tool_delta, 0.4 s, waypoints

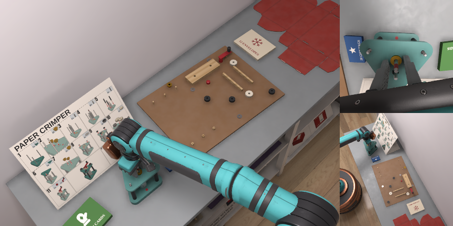R -195 1262 645, 0 100 0, -55 0 -84, 29. Camera 1403, -6 82 57, 100 7 0

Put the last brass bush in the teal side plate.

R499477400500500492508
